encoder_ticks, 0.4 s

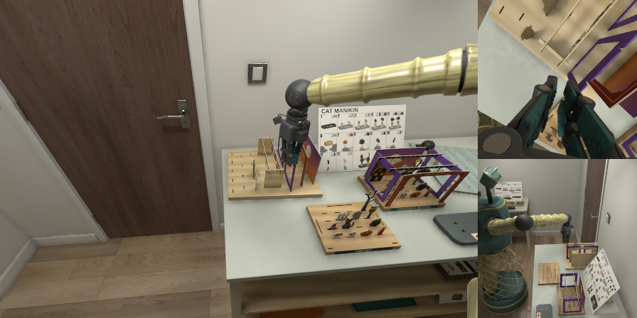R joints 134 47 41 109 -67 -70 28, 699 -292 209, -1 -1 -100, 29 -96 1, 13. Torso joints 612. Base. Camera 136 -15 673, 78 -13 -61, -16 -99 0
3568,2586,2519,3290,1291,1247,2369,13,612,0,0,2048

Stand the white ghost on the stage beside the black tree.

3509,2465,2526,3233,1327,1325,2644,13,611,0,0,2048
